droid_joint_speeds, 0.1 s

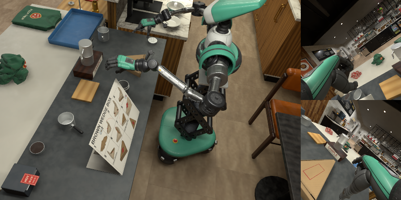R joints 49 66 -50 126 40 -51 44, 511 -166 1076, 35 13 -93, 87 31 37, 70, tips 15 -11 123, 15 104 124, 7 43 74, -10 41 66, -21 39 60. L joints 36 90 -23 117 44 -36 52, 557 377 1230, 63 0 -77, -77 -1 -63, 41, tips 15 -18 124, 21 -75 126, 4 -75 125, -12 -76 122, -27 -78 109. Torso joints 331. Base. Camera 299 1255 2096, 3 -64 -77, -98 -17 10

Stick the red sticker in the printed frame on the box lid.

[0.03, -0.08, -0.02, 0.00, -0.04, -0.08, 0.01, 0.27, 0.000, 0.000, 0.000, 0.000, 0.000, 0.000, 0.000, 0.000, 0.000, 0.000, 0.000, 0.000, 0.000, 0.000, 0.000, -0.03, 0.08, -0.03, -0.04, 0.03, 0.12, 0.04, 0.56, 0.000, 0.000, 0.000, 0.000, 0.000, 0.000, 0.000, 0.000, 0.000, 0.000, 0.000, 0.000, 0.000, 0.000, 0.000, 0.000, -0.001, 0.030, -0.02]
